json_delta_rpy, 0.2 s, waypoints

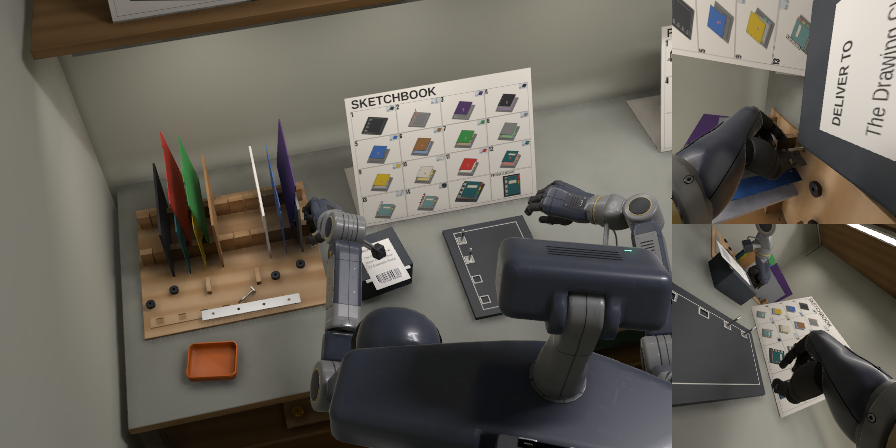R 668 8 97, 38 41 -83, 3 89 46, 9, tips 15 30 124, 15 64 126, 6 44 74, -10 40 66, -21 39 60. L 560 482 47, 0 57 -82, -100 0 0, 7, tips 15 -31 124, 15 -63 125, 6 -43 74, -10 -40 66, -21 -39 59. Base. Camera -486 124 1422, 61 18 -77, 23 -97 -4

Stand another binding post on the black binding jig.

{"right": {"position": {"x": 0.1, "y": -0.2, "z": -0.1}, "rotation": {"roll": -0.1, "pitch": 0.0, "yaw": -0.3}, "thumb": {"thumb_x": 0.0, "thumb_y": 0.4, "thumb_z": 0.1}, "index": {"index_x": 0.3, "index_y": 0.1, "index_z": 0.2}, "middle": {"middle_x": 0.0, "middle_y": -0.1, "middle_z": -0.9}, "ring": {"ring_x": 0.0, "ring_y": 0.1, "ring_z": -1.3}, "little": {"little_x": 0.2, "little_y": 0.0, "little_z": 0.1}}, "left": {"position": {"x": 0.0, "y": 0.0, "z": -8.0}, "rotation": {"roll": 0.0, "pitch": -0.1, "yaw": 0.0}, "grip": 0.06, "thumb": {"thumb_x": 0.2, "thumb_y": -1.4, "thumb_z": 0.1}, "index": {"index_x": 0.2, "index_y": 0.5, "index_z": -0.1}, "middle": {"middle_x": -0.4, "middle_y": -0.2, "middle_z": -0.3}, "ring": {"ring_x": 0.0, "ring_y": 0.0, "ring_z": 0.1}, "little": {"little_x": -0.5, "little_y": 0.0, "little_z": -0.6}}, "base": {"forward": -0.1, "left": -0.2, "turn_left": 0.0}}
